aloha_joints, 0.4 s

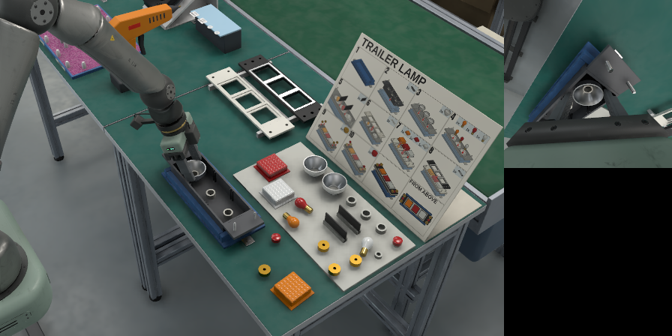R joints -23 36 -13 113 -18 23 -106, 545 59 52, 20 -20 -96, 70 71 0, 60. Torso joints 515. Base. Camera 33 -871 1089, 42 57 -70, 81 -59 1
[-0.402, 0.630, -0.219, 1.975, -0.307, 0.409, -1.857, 0.55, 0.515, 0.000, 0.000, 0.000]

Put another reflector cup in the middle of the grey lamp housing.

[-0.373, 0.590, -0.202, 1.940, -0.303, 0.479, -1.882, 0.55, 0.515, 0.000, 0.000, 0.000]
